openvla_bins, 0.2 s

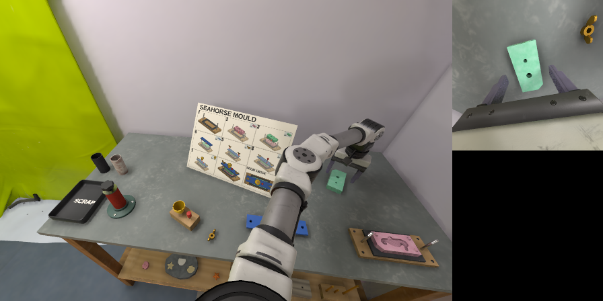R 478 101 753, -1 75 66, -82 -38 42, 84. Base. Camera 621, 0 -76 -66

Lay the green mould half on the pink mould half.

129 140 138 128 128 128 195 128 128 128
